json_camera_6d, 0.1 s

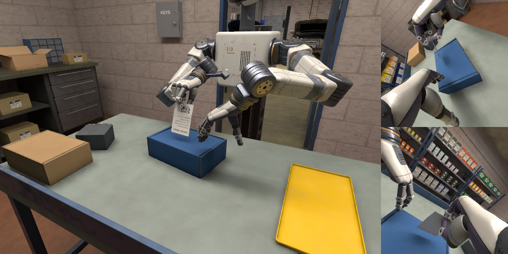R -32 -61 784, -26 96 1, -54 -14 -83, 0, tips 18 38 105, 19 50 107, 7 45 62, -10 43 55, -22 42 51. L 99 38 695, 6 93 37, 88 13 -45, 96, tips 15 12 123, 21 -106 124, 4 -106 125, -13 -107 122, -28 -104 102. Base. Camera 450, -1 -92 -40
{"right": {"position": [-0.032, -0.061, 0.784], "rotation": [0.800, 0.223, -0.556, -0.538, -0.143, -0.831], "gripper": 0.000, "thumb": [0.018, 0.038, 0.105], "index": [0.019, 0.050, 0.107], "middle": [0.007, 0.045, 0.062], "ring": [-0.010, 0.043, 0.055], "little": [-0.022, 0.042, 0.051]}, "left": {"position": [0.099, 0.038, 0.695], "rotation": [0.464, -0.354, 0.812, 0.884, 0.128, -0.450], "gripper": 0.096, "thumb": [0.015, 0.012, 0.123], "index": [0.021, -0.106, 0.124], "middle": [0.004, -0.106, 0.125], "ring": [-0.013, -0.107, 0.122], "little": [-0.028, -0.104, 0.102]}, "base": [0.000, 0.000, 0.000]}

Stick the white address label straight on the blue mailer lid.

{"right": {"position": [-0.022, -0.059, 0.780], "rotation": [0.789, 0.234, -0.568, -0.548, -0.150, -0.823], "gripper": 0.000, "thumb": [0.019, 0.048, 0.100], "index": [0.022, 0.039, 0.100], "middle": [0.007, 0.045, 0.063], "ring": [-0.010, 0.043, 0.056], "little": [-0.021, 0.041, 0.051]}, "left": {"position": [0.100, 0.039, 0.695], "rotation": [0.464, -0.353, 0.812, 0.884, 0.128, -0.449], "gripper": 0.096, "thumb": [0.015, 0.012, 0.122], "index": [0.021, -0.105, 0.124], "middle": [0.004, -0.106, 0.125], "ring": [-0.013, -0.107, 0.122], "little": [-0.028, -0.104, 0.102]}, "base": [0.000, 0.000, 0.000]}
